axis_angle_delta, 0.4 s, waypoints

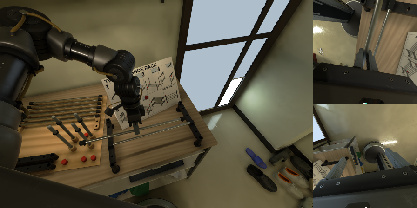R 383 -419 394, 0 0 -100, -84 -54 0, 110. L 402 166 182, -26 -14 -96, 84 46 -30, 10. Head 13 49. Camera 126 17 706, 64 14 -76, 22 -98 0

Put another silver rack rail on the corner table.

right position: 0.0 0.0 0.0; rotation: 0.31 0.13 -0.94 0.2
left position: 1.1 -7.4 -7.0; rotation: -0.26 -0.24 -0.94 1.2; gripper: 0.0
